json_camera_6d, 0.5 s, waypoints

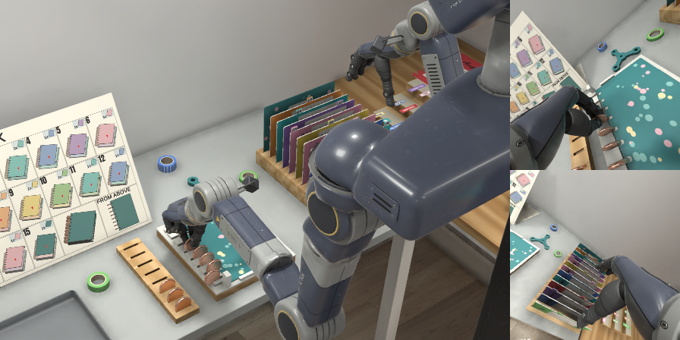R 239 -169 1711, -3 78 62, -59 -51 62, 96, tips 15 -12 123, 21 106 124, 4 106 125, -13 107 122, -28 104 102. L -132 145 1730, -3 78 62, 59 52 -62, 0, tips 14 -39 124, 24 -54 126, 6 -55 125, -10 -43 56, -22 -42 51. Base. Camera 2049, 3 -78 -62
{"right": {"position": [0.239, -0.169, 1.711], "rotation": [-0.806, 0.348, -0.479, -0.591, -0.513, 0.622], "gripper": 0.096, "thumb": [0.015, -0.012, 0.123], "index": [0.021, 0.106, 0.124], "middle": [0.004, 0.106, 0.125], "ring": [-0.013, 0.107, 0.122], "little": [-0.028, 0.104, 0.102]}, "left": {"position": [-0.132, 0.145, 1.730], "rotation": [0.810, -0.347, 0.473, 0.586, 0.519, -0.622], "gripper": 0.000, "thumb": [0.014, -0.039, 0.124], "index": [0.024, -0.054, 0.126], "middle": [0.006, -0.055, 0.125], "ring": [-0.010, -0.043, 0.056], "little": [-0.022, -0.042, 0.051]}, "base": [0.000, 0.000, 0.000]}

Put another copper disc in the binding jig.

{"right": {"position": [0.238, -0.169, 1.711], "rotation": [-0.806, 0.348, -0.479, -0.591, -0.513, 0.622], "gripper": 0.096, "thumb": [0.015, -0.012, 0.123], "index": [0.021, 0.106, 0.124], "middle": [0.004, 0.106, 0.125], "ring": [-0.013, 0.107, 0.122], "little": [-0.028, 0.104, 0.102]}, "left": {"position": [-0.132, 0.148, 1.732], "rotation": [0.810, -0.347, 0.473, 0.586, 0.519, -0.623], "gripper": 0.000, "thumb": [0.017, -0.058, 0.118], "index": [0.021, -0.043, 0.122], "middle": [0.006, -0.046, 0.120], "ring": [-0.011, -0.043, 0.056], "little": [-0.022, -0.042, 0.051]}, "base": [0.000, 0.000, 0.000]}
